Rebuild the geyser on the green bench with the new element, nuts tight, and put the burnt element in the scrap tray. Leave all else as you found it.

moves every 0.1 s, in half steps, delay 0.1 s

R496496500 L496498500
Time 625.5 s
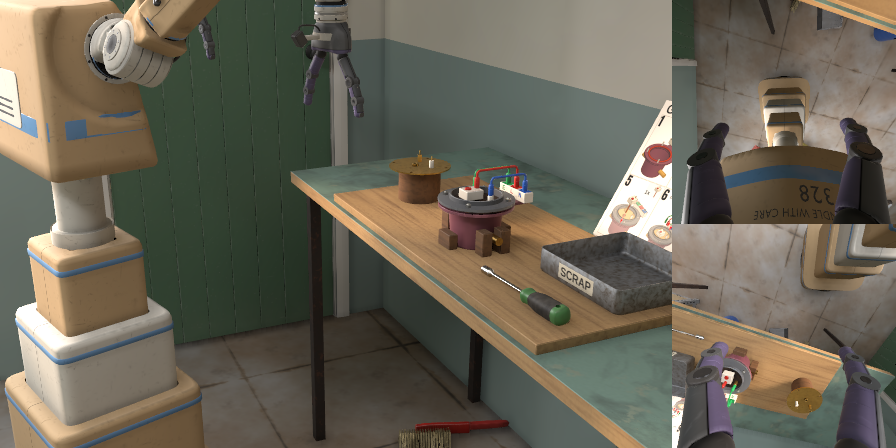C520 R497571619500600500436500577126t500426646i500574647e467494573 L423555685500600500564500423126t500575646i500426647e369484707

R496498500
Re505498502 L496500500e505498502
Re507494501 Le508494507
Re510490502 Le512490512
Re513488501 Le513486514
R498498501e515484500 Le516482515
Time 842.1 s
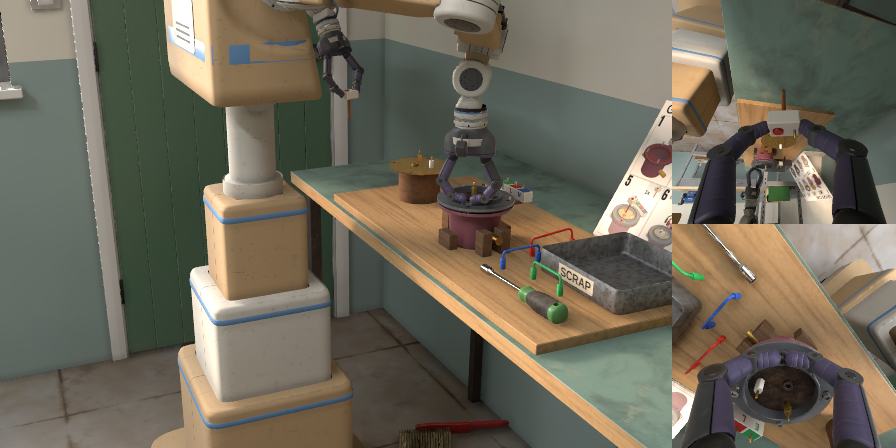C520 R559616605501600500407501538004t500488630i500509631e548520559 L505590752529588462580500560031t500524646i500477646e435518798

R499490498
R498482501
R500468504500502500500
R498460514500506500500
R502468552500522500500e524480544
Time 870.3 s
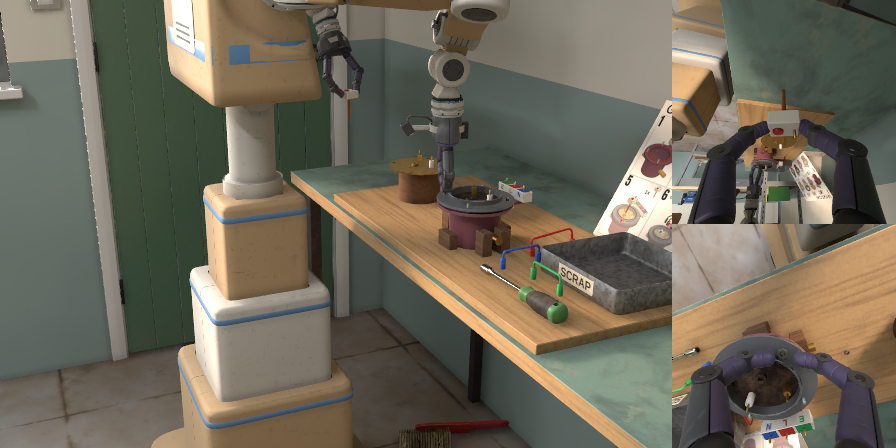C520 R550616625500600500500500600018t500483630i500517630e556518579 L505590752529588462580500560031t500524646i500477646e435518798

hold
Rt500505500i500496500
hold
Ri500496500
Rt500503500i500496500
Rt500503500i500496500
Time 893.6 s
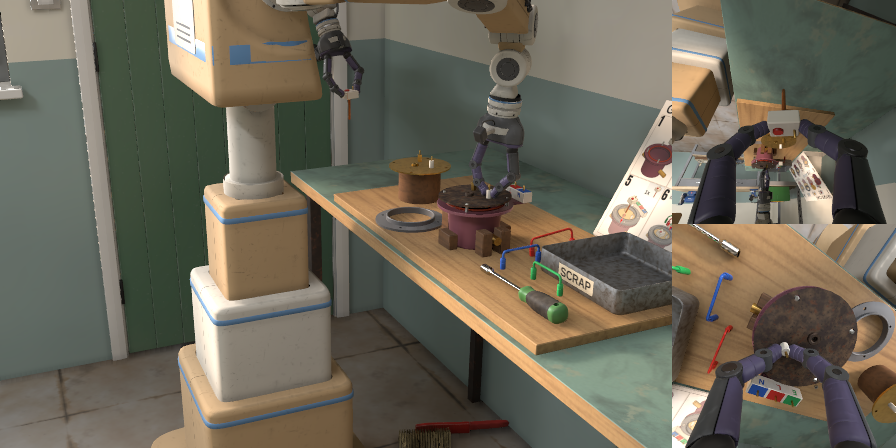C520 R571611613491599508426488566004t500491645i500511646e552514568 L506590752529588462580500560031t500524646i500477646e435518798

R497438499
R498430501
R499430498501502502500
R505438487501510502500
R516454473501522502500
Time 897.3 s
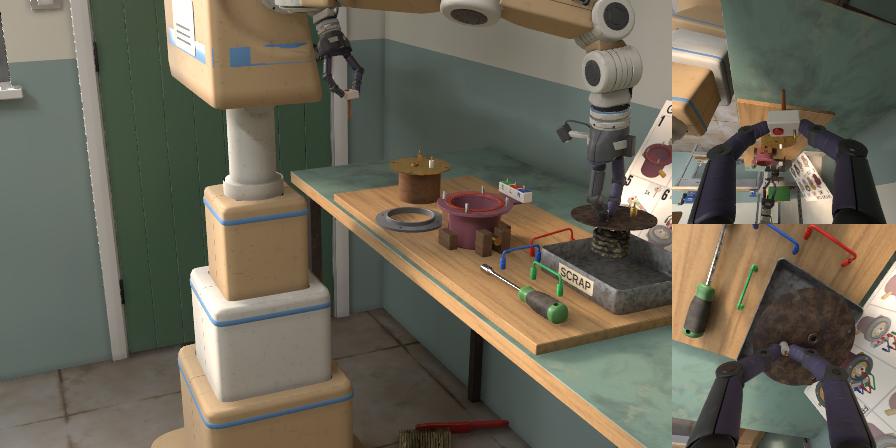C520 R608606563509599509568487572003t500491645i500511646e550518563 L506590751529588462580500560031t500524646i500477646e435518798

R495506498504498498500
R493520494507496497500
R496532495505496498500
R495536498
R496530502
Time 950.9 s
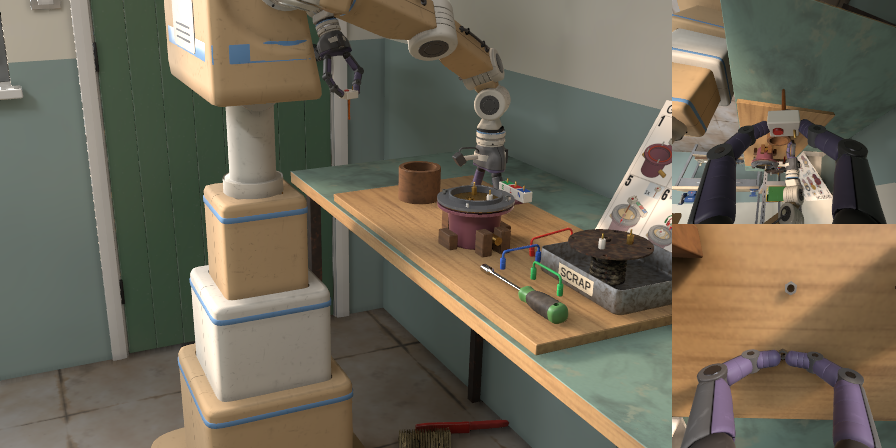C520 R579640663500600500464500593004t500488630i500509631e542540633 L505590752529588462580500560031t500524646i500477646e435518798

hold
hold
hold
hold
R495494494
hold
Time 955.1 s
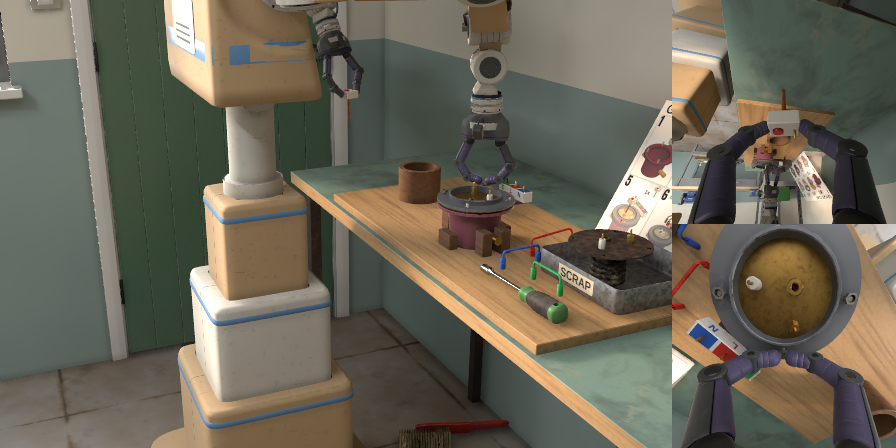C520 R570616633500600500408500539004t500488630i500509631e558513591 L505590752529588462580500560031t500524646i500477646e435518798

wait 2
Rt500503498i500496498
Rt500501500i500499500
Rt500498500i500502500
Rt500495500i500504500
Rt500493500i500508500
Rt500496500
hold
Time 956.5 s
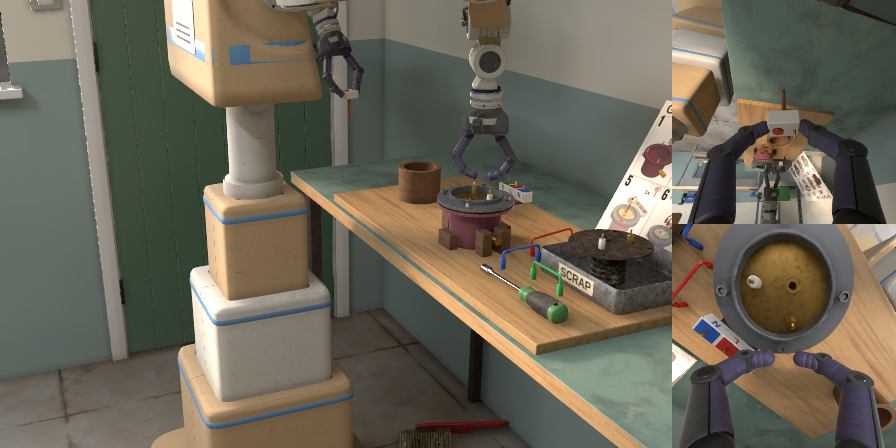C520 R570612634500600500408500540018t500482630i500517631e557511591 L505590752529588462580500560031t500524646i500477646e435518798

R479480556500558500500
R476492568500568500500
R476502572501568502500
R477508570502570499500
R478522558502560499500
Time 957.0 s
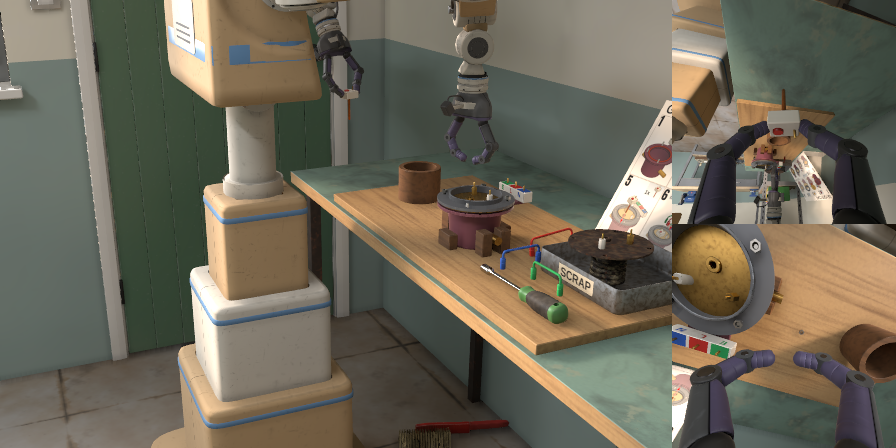C520 R565609650500600500441500581018t500482630i500517631e557512602 L505590752529588462580500560031t500524646i500477646e435518798

R483542541500540500500e489536549
R489562525500520500500e489544543
R495576509502508499500e490550531
R497576499
R498568496
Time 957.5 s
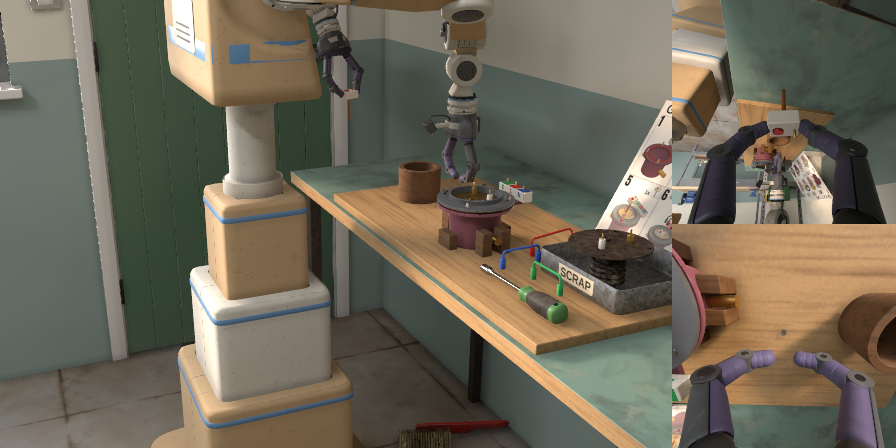C520 R562623658500600500464500593018t500482630i500517631e555522613 L505590752529588462580500560031t500524646i500477646e435518798

R498546496
R498520496
hold
hold
R499514498
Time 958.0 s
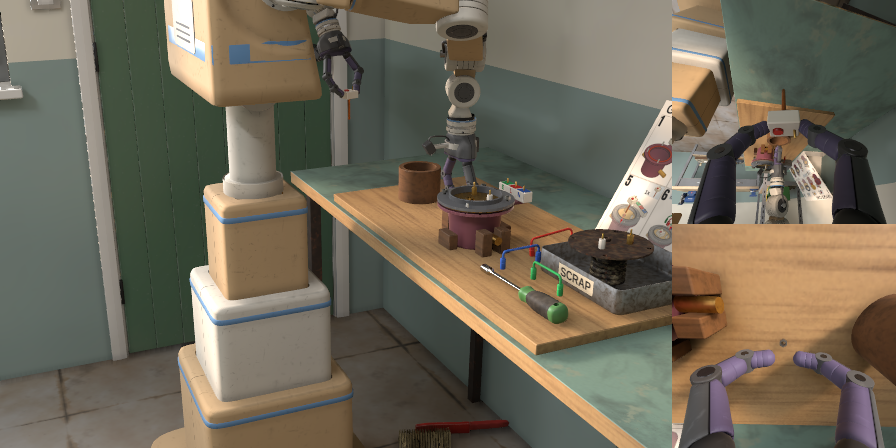C520 R562632658500600500463500593018t500482630i500517631e553529615 L505590752529588462580500560031t500524646i500477646e435518798

R499528498
R498532496
R498522496
R498516496
R498512496
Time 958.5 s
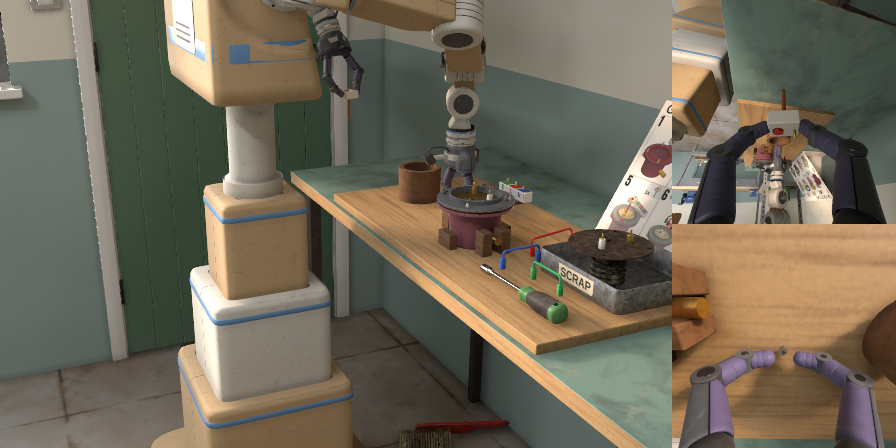C520 R562638658500600500464500593018t500482630i500517631e552533616 L505590752529588462580500560031t500524646i500477646e435518798

hold
R499500498
hold
Rt500506500i500495500
hold
Rt500505500i500495500
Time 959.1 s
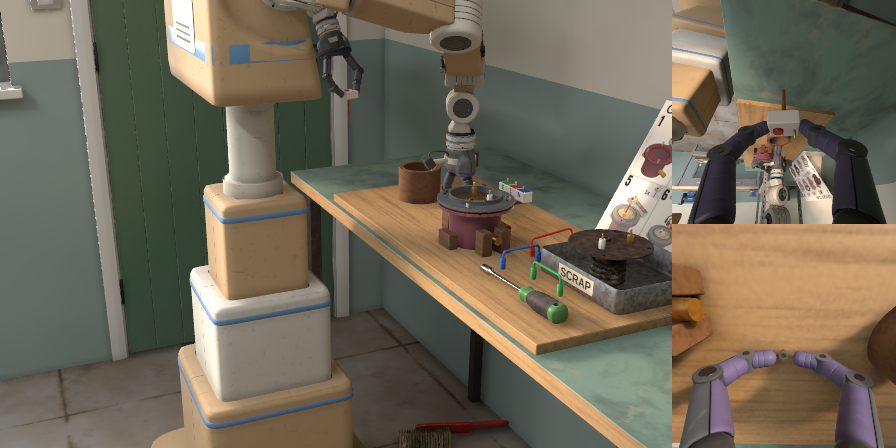C520 R562640658500600500463500593013t500485630i500515631e551535617 L505590752529588462580500560031t500524646i500477646e435518798

Rt500503500i500495500
Rt500503500i500495500
Rt500503500i500495500
Rt500499500i500499500
Rt500501498i500496497
Rt500503497i500493496
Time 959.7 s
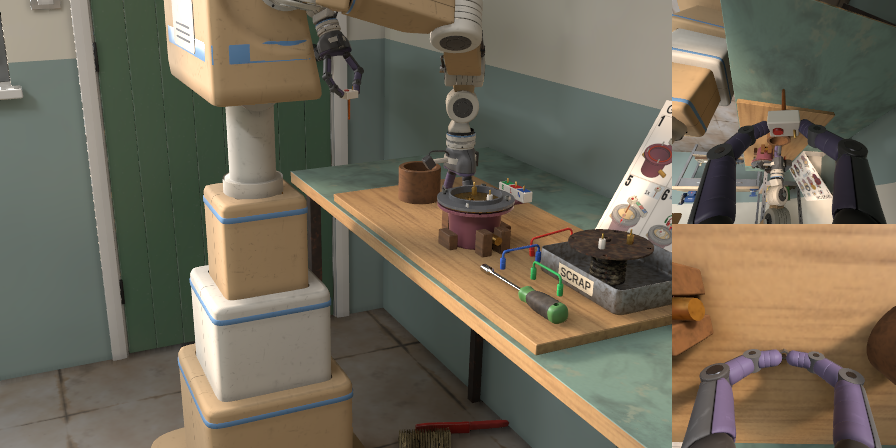C520 R562639658500600500463500593004t500489631i500510632e551535617 L505590752529588462580500560031t500524646i500477646e435518798

Rt500505496i500492495
Rt500505497
Rt500506497
hold
hold
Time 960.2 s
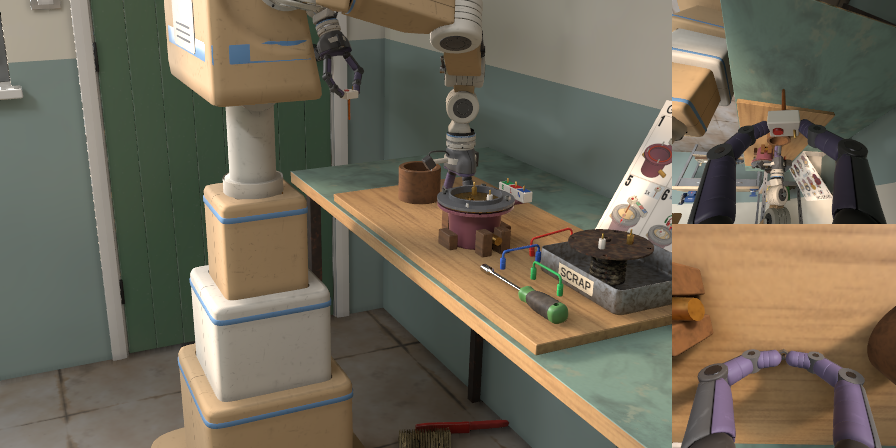C520 R562640658500600500463500593004t500489630i500510631e551535617 L505590752529588462580500560031t500524646i500477646e435518798

R498492496
R498484496
R499468498
R497454499
R497432497
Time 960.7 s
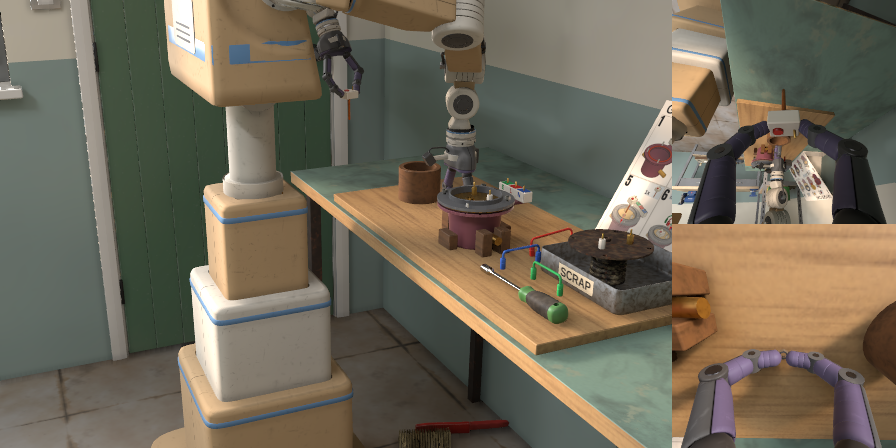C520 R562637658500600501463500593004t500489630i500510631e552533616 L505590752529588462580500560031t500524646i500477646e435518798

R498414496
R498404496498500501500e512436492
R497406488498496501500e510432489
R497422460498484501500e513446461
R496446427498468501500e513460432
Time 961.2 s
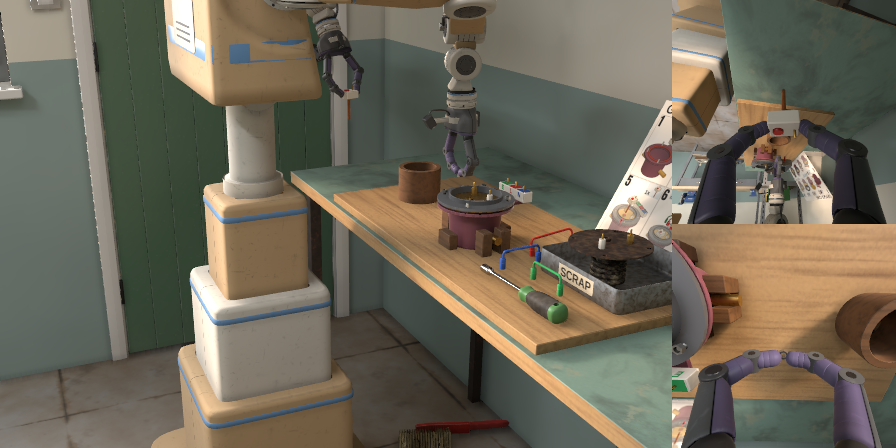C520 R562616658501600500463500593004t500489630i500510631e556519611 L505590752529588461580500560031t500524646i500477646e435517798

R494470400499456503500e511470409
R493486389501452502500e501476405
R491496383499450503500
R492498381498448501500
R491498383498450501500
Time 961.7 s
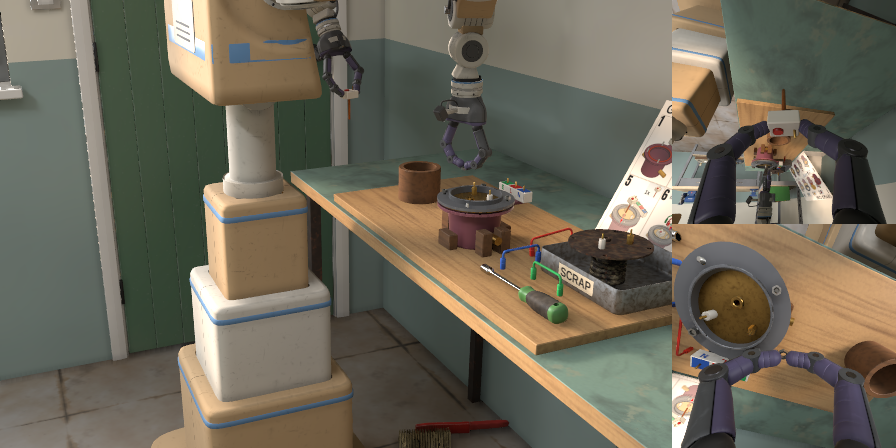C520 R561608634500600500432500573004t500489630i500510631e557511588 L506590752529588462580500560031t500524646i500477646e435517798

R493498389500452500500
R494502404500456500500
R493510426498466501500
R495522456498480501500e487526471
R499530483
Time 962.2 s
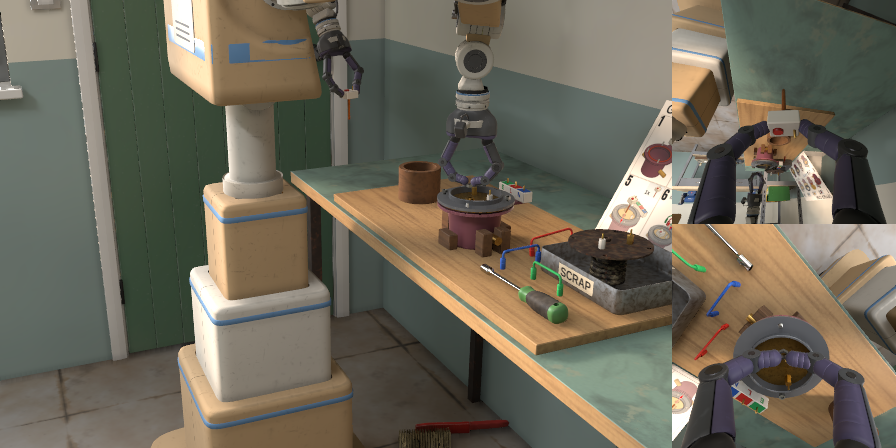C520 R560610609500600500409500542004t500489630i500510631e551510565 L505590752529588462580500560031t500524646i500477646e435517798

R498520496
hold
R498498501
hold
R497498499
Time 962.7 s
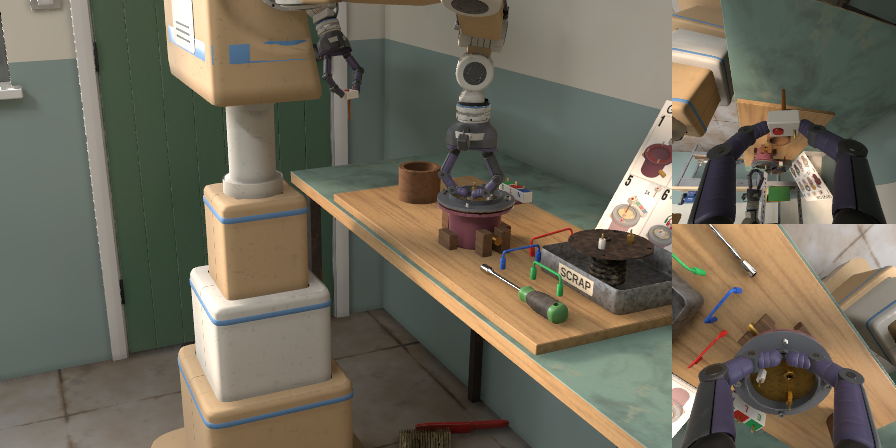C520 R560614607500600500408500539004t500489630i500510631e550514563 L505590752529588462580500560031t500524646i500477646e435517798

R495500494
R491504489
R491506489
R494506492
R496506495
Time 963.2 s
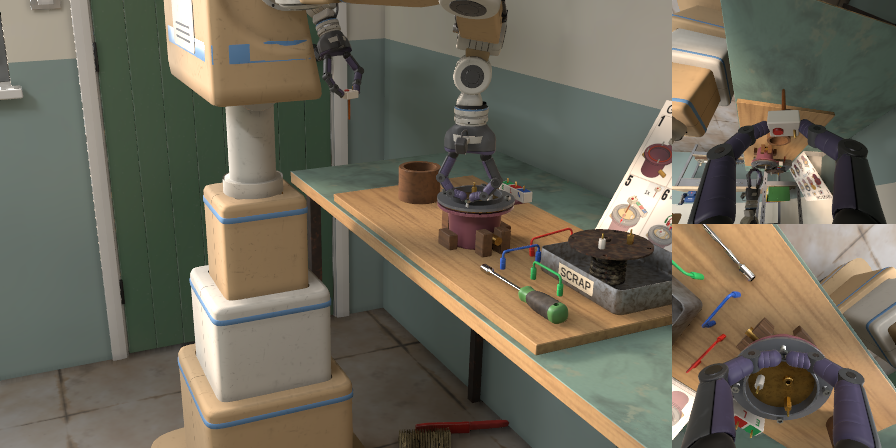C520 R558615605500600500408500539004t500489630i500510631e550515562 L505590752529588462580500560031t500524646i500477646e435517798

R497506497
hold
hold
R497498499
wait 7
Rt500504497i500494497
Rt500501499i500498499
Rt500499500i500501500
Rt500496500i500504500
Rt500494500i500507500
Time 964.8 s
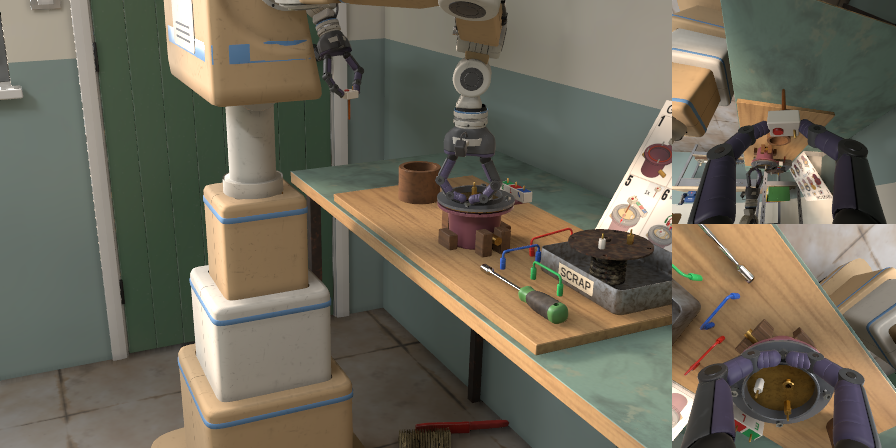C520 R558616605500600500408500539005t500488630i500510630e549515562 L505590752529588462580500560031t500524646i500477646e435517798

hold
hold
Ri500502500
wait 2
R499492498
R499472498
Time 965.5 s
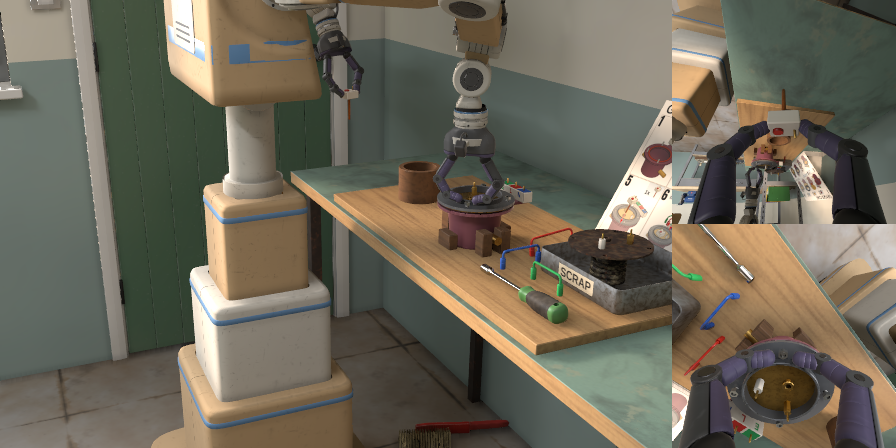C520 R558616605500600500408500539017t500482630i500517631e549515562 L505590752529588462580500560031t500524646i500477646e435517798

R497452499
R497444499
R497448499
R497466499
hold
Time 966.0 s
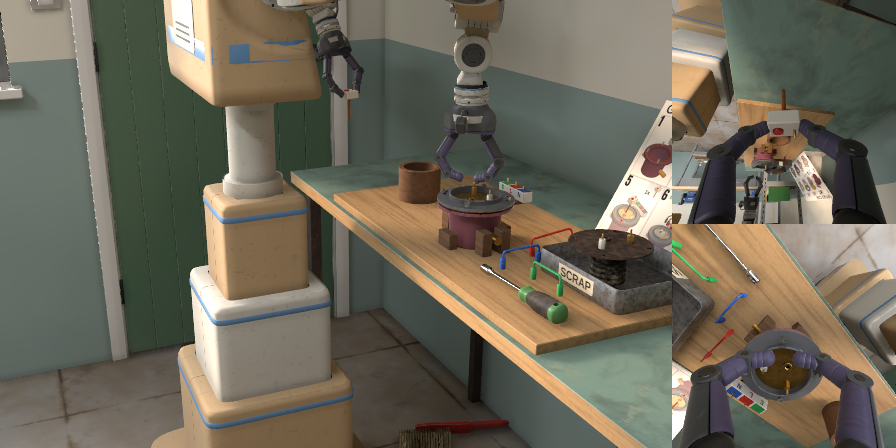C520 R558605605500600500408500539017t500482630i500517631e548510559 L505590752529588462580500560031t500524646i500477646e435517798

hold
hold
Rt500497503i500503503
Rt500485512i500516512
Rt500466517i500537517
Rt500455513i500547513
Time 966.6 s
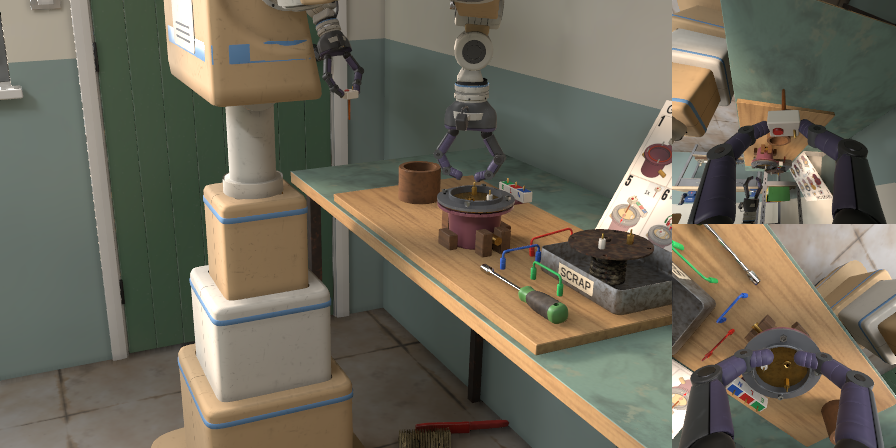C520 R558604605500600500408500539026t500478635i500521635e548509559 L505590752529588462580500560031t500524646i500477646e435517798

Rt500460504i500541504
Ri500525499
Rt500489498
Ri500503499
hold
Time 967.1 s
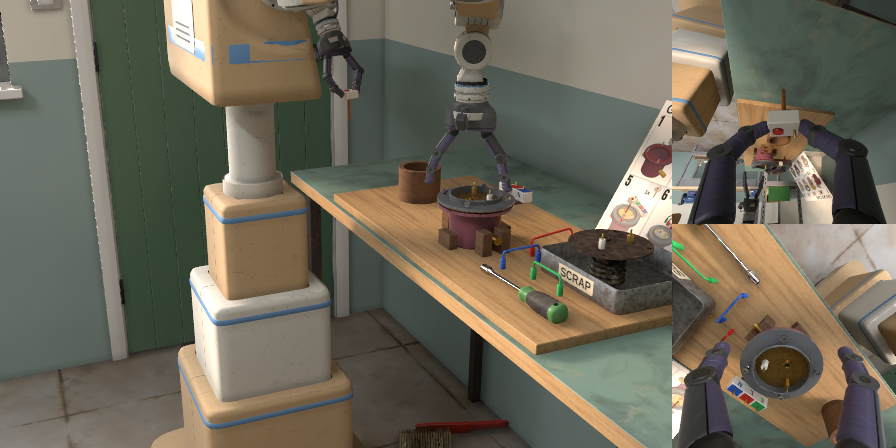C520 R558604605500600500408500539126t500426646i500574647e548509559 L505590752529588462580500560031t500524646i500477646e435517798

B500496500
B501485500
B501471500
B502456499
B502446499
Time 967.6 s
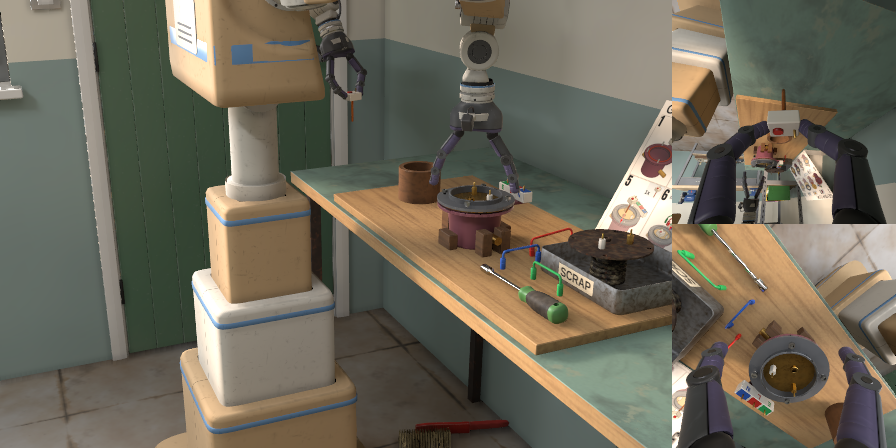C520 R561604598500600499408500539126t500425646i500574647e550510554 L508590745529587461580500560031t500524646i500477646e438517793

B502440499
B502437499
B503440499
B502447499
R498496505499500498500 B502455500
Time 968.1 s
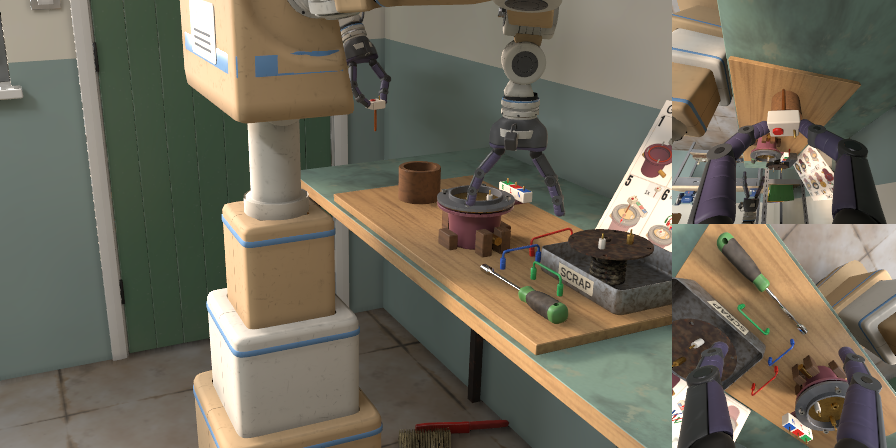C520 R574605569500600500408500539126t500425646i500574647e562509526 L522590716529588462580500560031t500524646i500477646e450517766

B501469500
B501484500
R494494505
hold
hold
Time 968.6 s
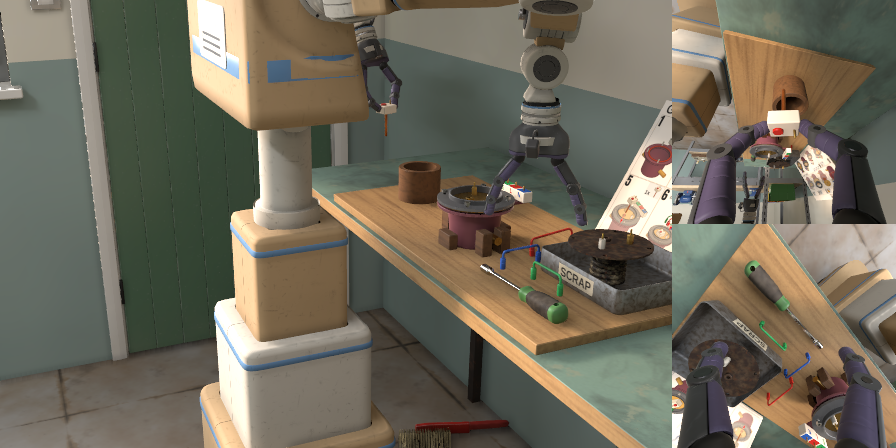C520 R578604560501600500408501539126t500425646i500574647e568509514 L526590707529588461580500560031t500524646i500477646e456518754

hold
R502510475500480500500t500503500i500496500 L500496496
R504522454500458500500t500512500i500488500
R502532437500442500500i500488500
R504536430500434500500t500510500i500489500
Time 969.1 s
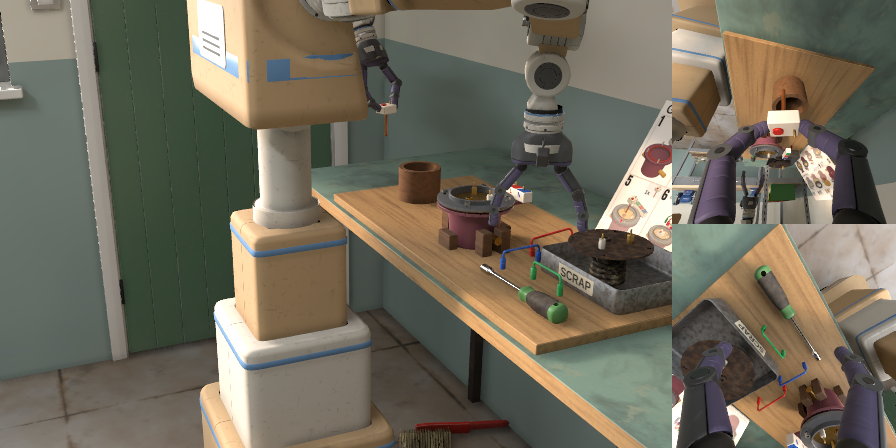C520 R579608554500600500402500521115t500433647i500565647e566511511 L526590707529588461580500560031t500524646i500477646e456518754

R504538426500430500500t500507500i500489500
R506538425500430500500t500506500i500489500 L497498499
R503540444500448500500t500506500i500489500
R501540464500466500500t500506500i500489500
R499526483499484498500t500507500i500489500
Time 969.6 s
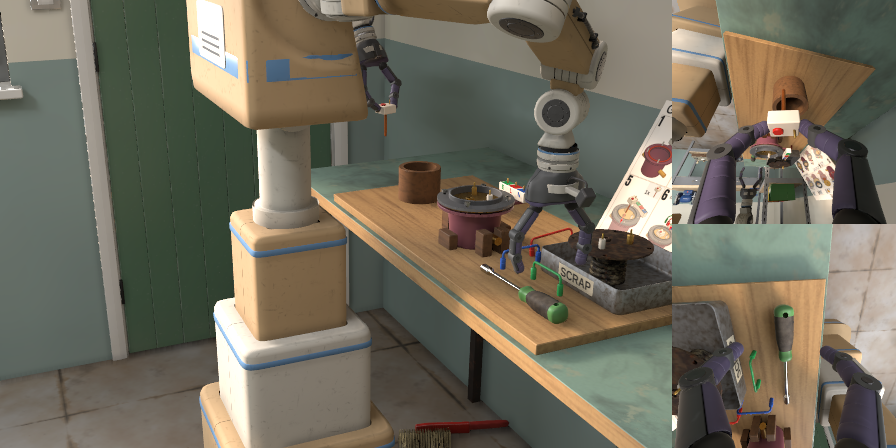C520 R580618538499600500405499468088t500445647i500549647e558515501 L526590707529588462580500560031t500524646i500477646e456518754

Rt500508500i500489500
Rt500508500i500488500
Rt500508500i500490500
Rt500508500i500495500
Rt500508500i500496500
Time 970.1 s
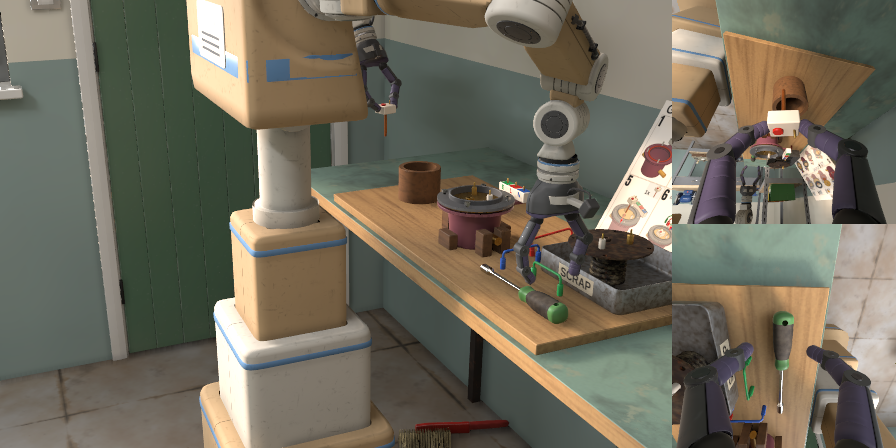C520 R580621536500600500407500464060t500457647i500533647e558517500 L526590707529588462580500560031t500524646i500477646e456518754

R498498501t500511500i500498500
R499498503t500502499i500493499
Rt500504500i500499500
Rt500503500
hold
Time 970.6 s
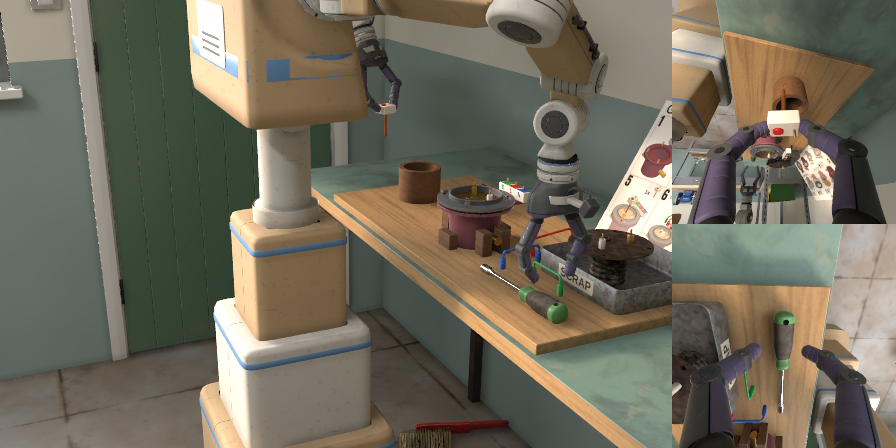C520 R580621537500600500407500464046t500466646i500529647e558517501 L526590707529588462580500560031t500524646i500477646e456518754

hold
R497518499e502518504
R497540497e503534507
R497552497e508532512
R497548499502500499500
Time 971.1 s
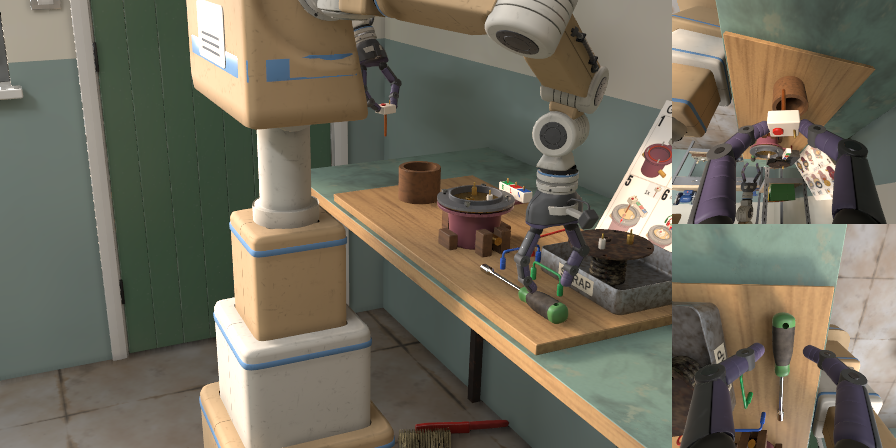C520 R580626536500600500407500464045t500469646i500530647e558520501 L526590707529588462580500560031t500524646i500477646e456518754

R497536499
R497526499
hold
R497502499
hold
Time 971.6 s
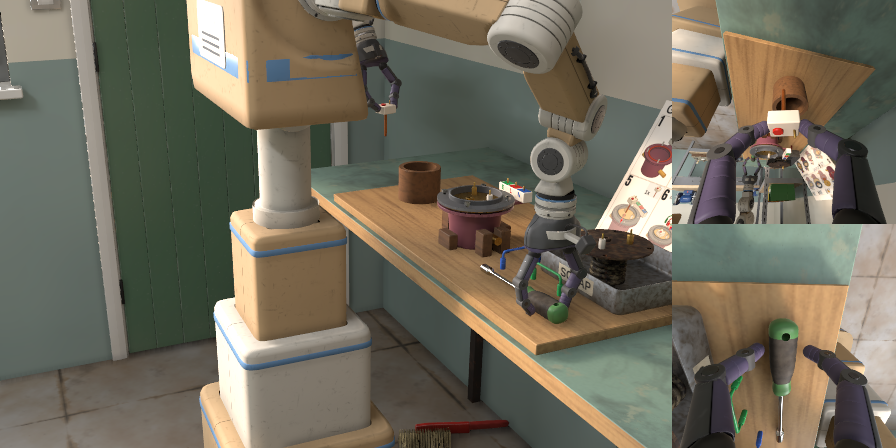C520 R580634536500600500407500464045t500469646i500530647e560525504 L526590707529588462580500560031t500524646i500477646e456518754

Rt500506500i500494500
hold
Rt500506500
Rt500506500i500494500
Rt500501500i500494500
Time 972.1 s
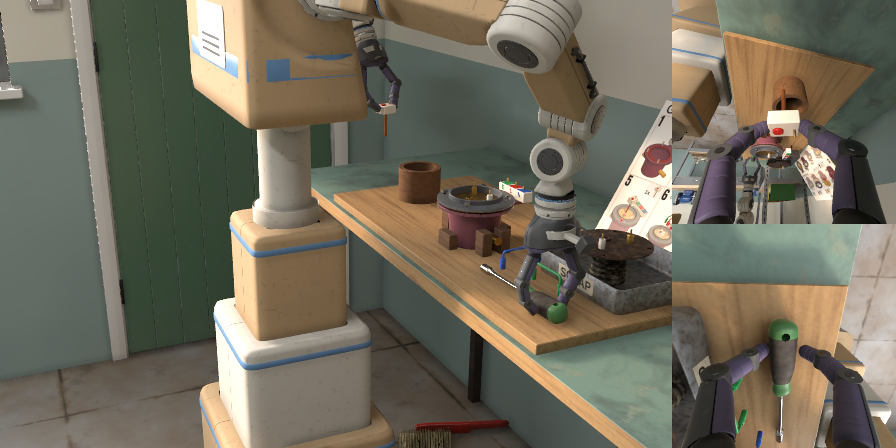C520 R580634536500600500407500464033t500475647i500525647e559525504 L526590707529588462580500560031t500524646i500477646e456518754

Ri500494500
Rt500504499i500496499
Rt500509497i500494497
hold
R498498501t500508498i500492498
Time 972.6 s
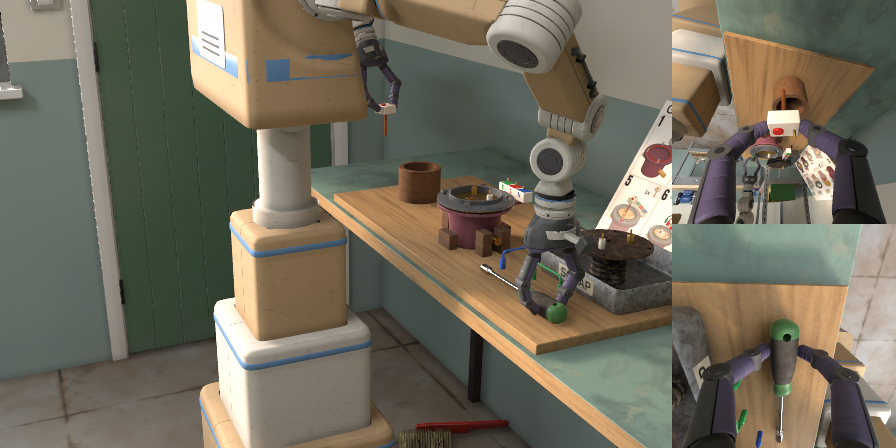C520 R580634536500600500407500464028t500477646i500522647e559525504 L526590707529588462580500560031t500524646i500477646e456518754

Rt500506499i500491498
hold
hold
R496472502503500501500
R497448503505500502500
R494430507508500503500
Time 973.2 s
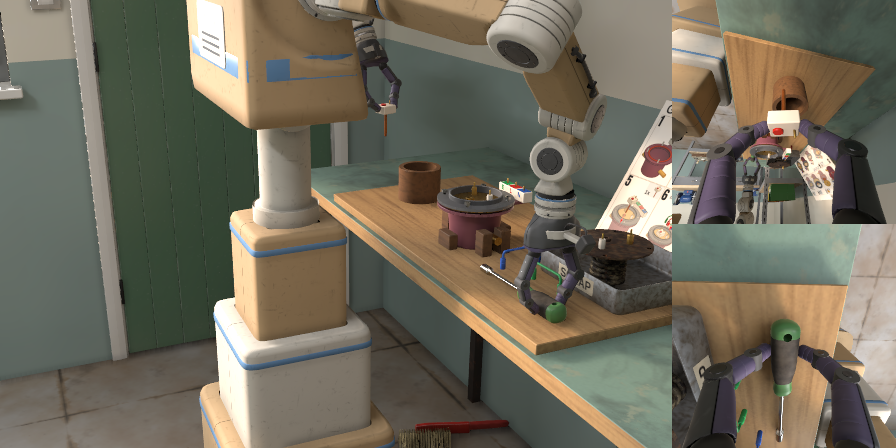C520 R580633536500600501407500464028t500478646i500523647e559524503 L526590707529588462580500560031t500524646i500477646e456518754

R493426510508500503500
R492426512508500503500
R492424517509500505500
R489426525509500505500
R486428533507500506500
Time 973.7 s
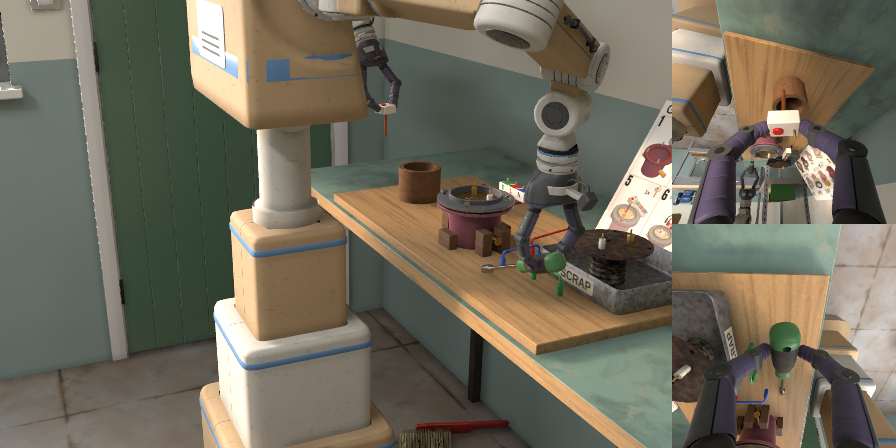C520 R579615539498600508407501464028t500478646i500522647e553517496 L526590707529588461580500560031t500524646i500477646e456518754

R483432541506500504500
R483436545506500504500
R480438548508500503500
R477442552509500505500e513478514
R478446549507500506500e517474514
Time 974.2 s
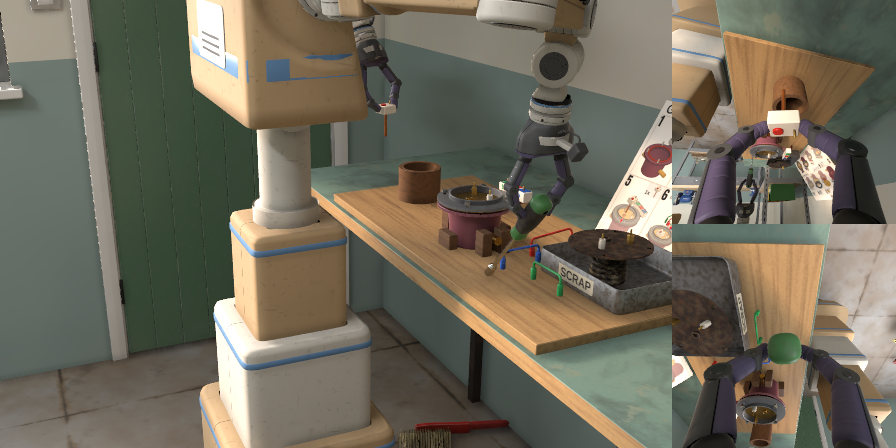C520 R575598550496599514406501465028t500478646i500522647e553513496 L526590707529588462580500560031t500524646i500477646e456518754

R481452546506500504500
R487474530
R491496515503500501500
R495508504
R498512501
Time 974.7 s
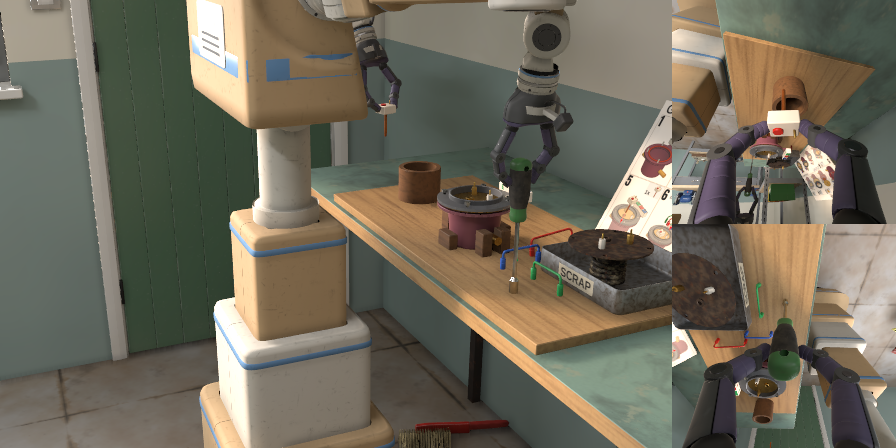C520 R571590559494598518406500465027t500478646i500522647e556509499 L526590707529588461580500560031t500524646i500477646e456518754

R497510499
hold
hold
hold
R498504495493500499500
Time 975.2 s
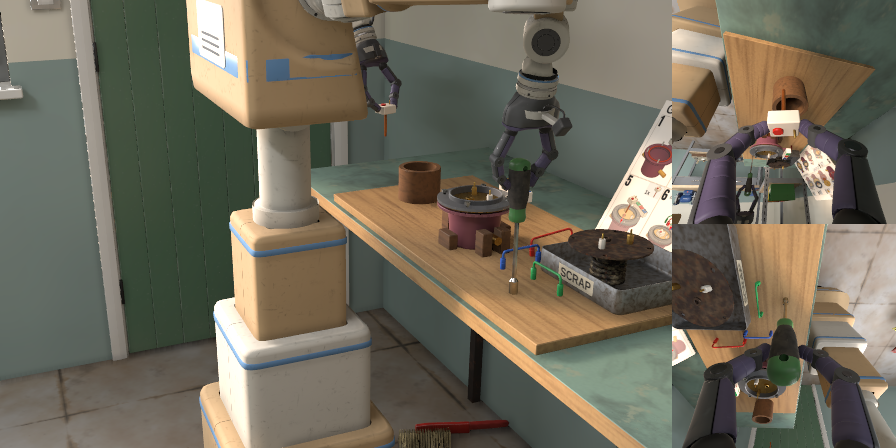C520 R571591560493598519406500465027t500478646i500522647e556510499 L526590707529588461580500560031t500524646i500477646e456518754

R497506493487500495500
R498508495481500493500
R497508493481500493500e528486538
R495508494481500493500e529482540
R497506493484500494500e525484535
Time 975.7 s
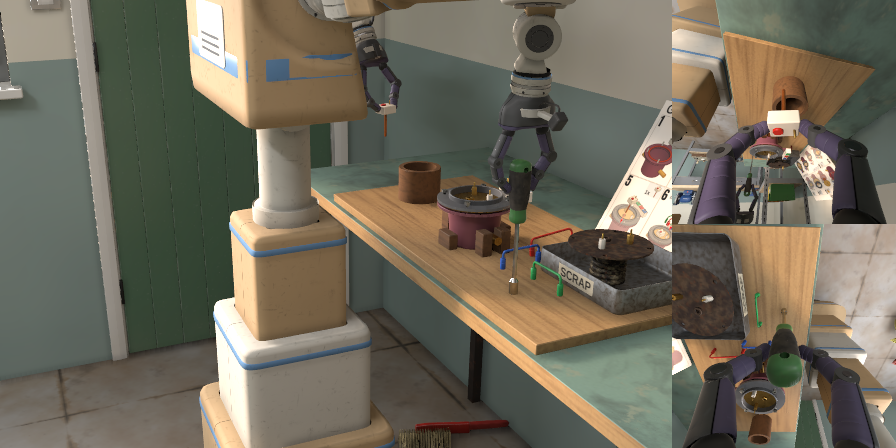C520 R571592558498600507406500465027t500478646i500522646e560508504 L526590707529588461580500560031t500524646i500477646e456518754

R498504495489500496500e517490523
hold
hold
hold
R500498500
R501496502
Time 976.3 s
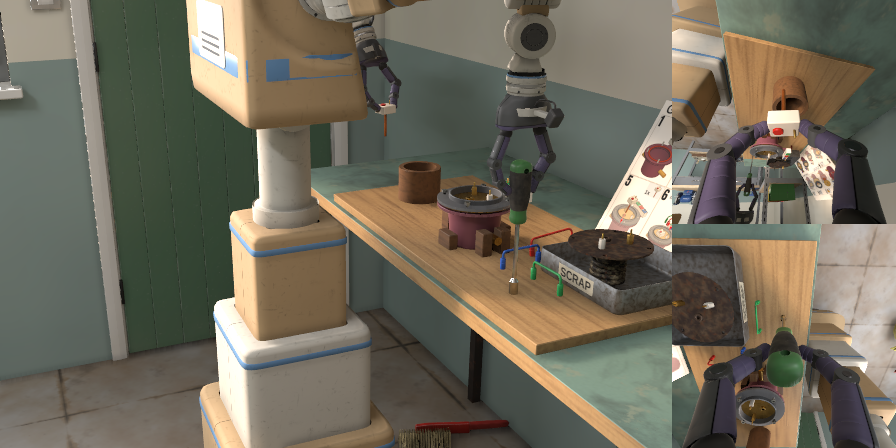C520 R571593558500600501406500465027t500478646i500522646e563505508 L526590707529588461580500560031t500524646i500477646e456518754

hold
Re502492505
hold
hold
hold
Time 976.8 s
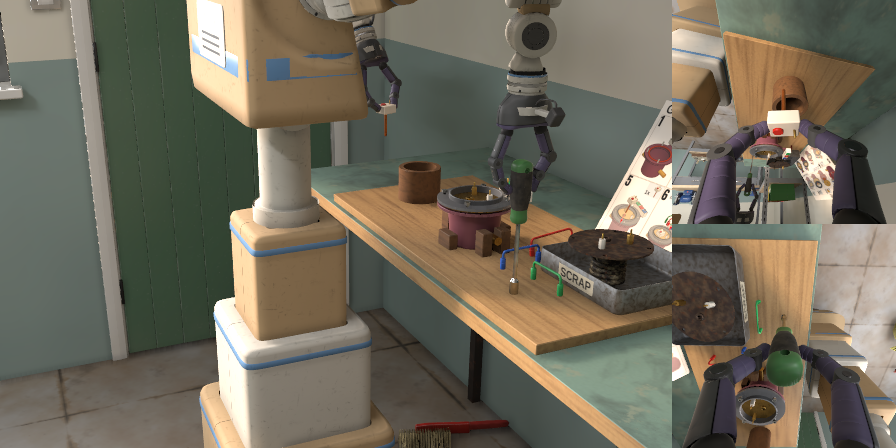C520 R572592558500600501406500465027t500478646i500522647e564504509 L526590707529588462580500560031t500524646i500477646e456517754

R497498499499500498500t500505498i500494498
Rt500502500i500498500
Rt500499500i500501500
Rt500497500i500503500
Rt500495500i500505500
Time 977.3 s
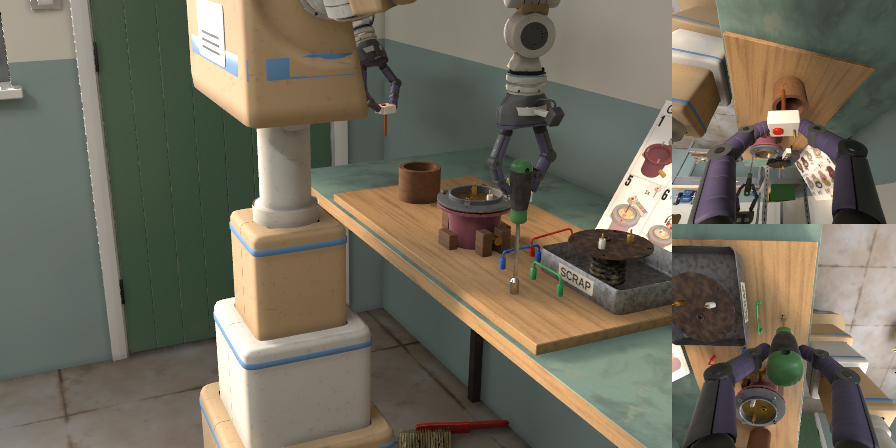C520 R571592558500600500406501465030t500477647i500523647e564504509 L526590707529588461580500560031t500524646i500477646e456517754

Rt500488500i500511500
Rt500491500i500508500
hold
hold
hold
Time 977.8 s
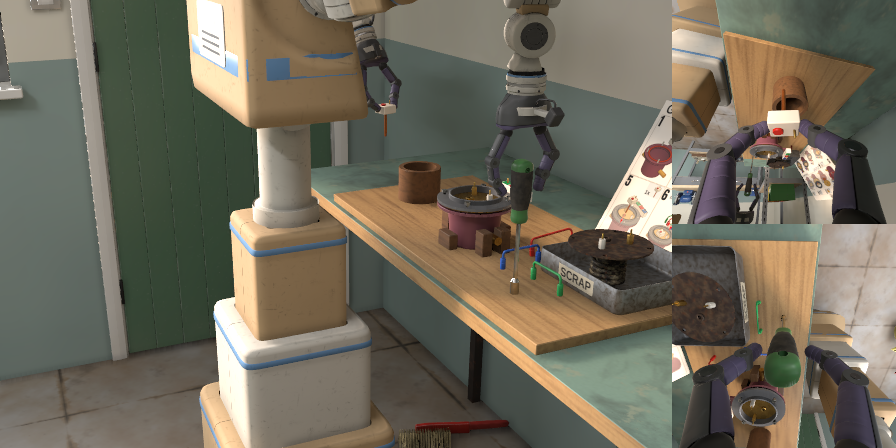C520 R571593558500600500406501465050t500466647i500533647e564504509 L526590707529588461580500560031t500524646i500477646e456517754

R497498499500502500500
R497500497500512500500e501494502
R498504495500524500500
R498508495499540498500
R498512496500554500500
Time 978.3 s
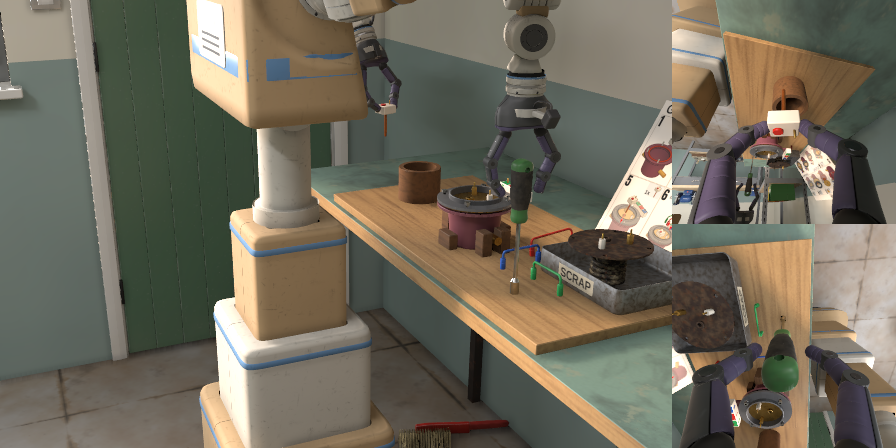C520 R571593558500600500403500476050t500466647i500533647e564503509 L526590707529588461580500560031t500524646i500477646e456517754

R497514499500560500500
R497514499500562500500
R497512499500560500500
R497514499500562500500t500506500i500495500
R497514499500560500500t500505499i500494499e504506505
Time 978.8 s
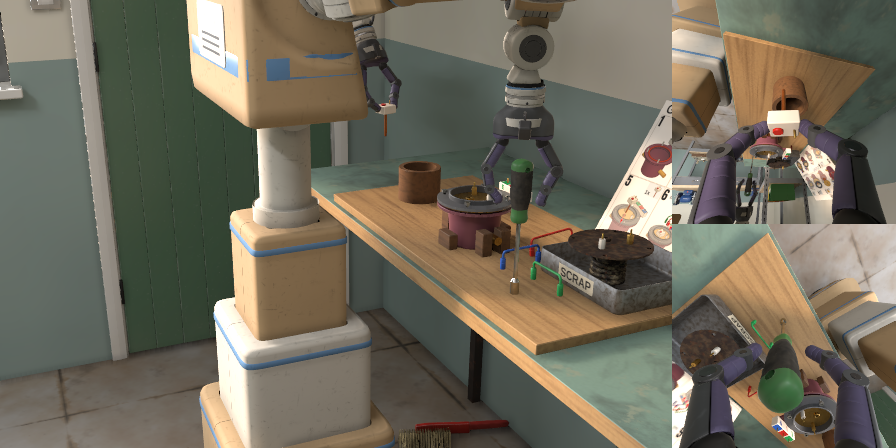C520 R571597557500600500404500528050t500466647i500533647e565506510 L526590707529588462580500560031t500524646i500477646e456517754

R497514499500562500500i500496500e504506505
R500512500501560497500t500504499i500495499e503502503
R499512498501560497500t500501500i500499500
R497514499500562500500
R497514499500560500500i500501500
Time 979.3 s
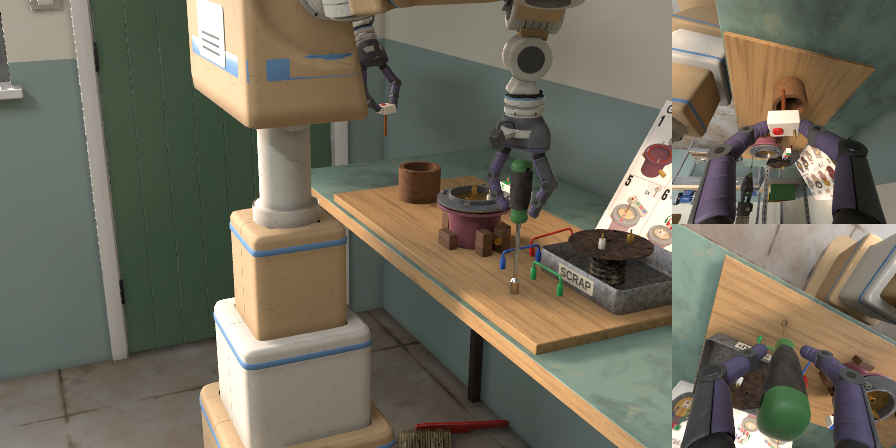C520 R571601557501600500432501574037t500472646i500527646e565508511 L526590707529588462580500560031t500524646i500477646e456517754

R497512499500554500500
R499508498502546499500
R497504499502528499500
hold
hold
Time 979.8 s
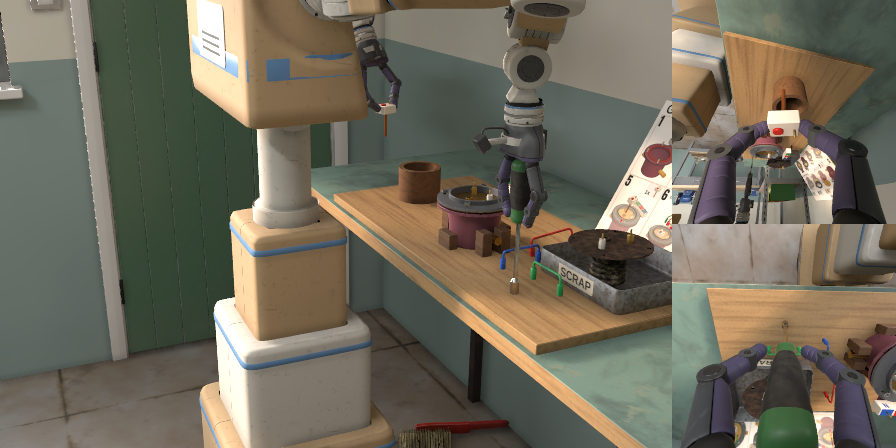C520 R571604557500600500465500594039t500472646i500528646e566510511 L526590707529588461580500560031t500524646i500477646e456517754

hold
hold
R499498498
hold
hold
R497498497
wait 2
Rt500504500i500496500
